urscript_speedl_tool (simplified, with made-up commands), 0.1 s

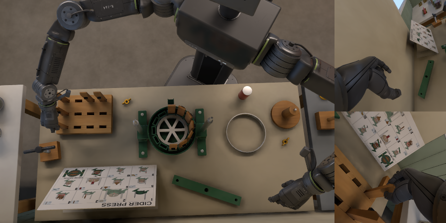R -469 1187 204, -22 98 -2, 10 0 -100, 9, tips 14 32 103, 19 54 104, 3 53 104, -8 33 56, -18 33 50. L 337 906 -59, -9 99 -7, 76 11 64, 32, tips 13 -9 104, 13 -70 106, 5 -36 62, -9 -34 56, -18 -32 50. Base. Camera 2048, 0 98 21, 100 0 0

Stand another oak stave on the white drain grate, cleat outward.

right: speedl(in_tool([0.000, 0.000, 0.000, 0.00, 0.00, 0.00]), a=5)
right: rq_move(255)
right: set_thumb([0.004, 0.023, -0.014])
right: set_index([-0.009, -0.010, -0.001])
right: set_middle([0.003, -0.023, -0.001])
right: set_ring([0.000, 0.000, 0.000])
right: set_little([0.000, 0.000, 0.000])
left: speedl(in_tool([0.000, 0.000, 0.000, 0.00, 0.00, 0.00]), a=5)
left: rq_move(153)
left: set_thumb([0.000, 0.000, 0.000])
left: set_index([0.000, 0.000, 0.000])
left: set_middle([0.000, 0.000, 0.000])
left: set_ring([0.000, 0.000, 0.000])
left: set_little([0.000, 0.000, 0.000])
set_base([0.000, 0.000, 0.00])
